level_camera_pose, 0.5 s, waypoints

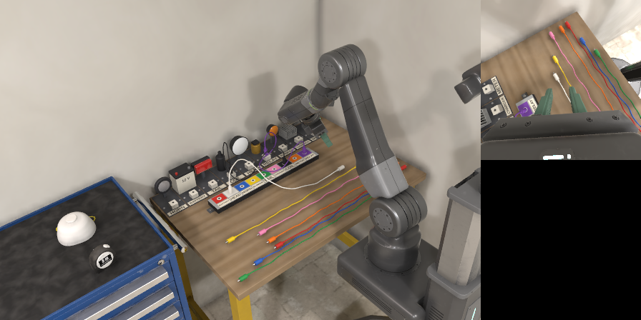R 226 1037 1485, 46 88 8, 17 0 -98, 32. Base. Camera 1205, -6 59 80, 100 9 0
R556759621546588508517500402032 B500500500

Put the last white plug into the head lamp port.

R570788628558568545561500421032
